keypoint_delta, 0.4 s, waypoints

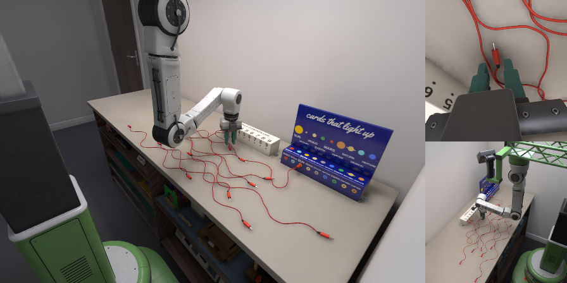R 87 532 934, 0 100 1, -98 0 -19, 25. Base. Camera 576, 0 50 87, 100 0 0

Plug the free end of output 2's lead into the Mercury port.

R499515506501501488501501487 B500500500
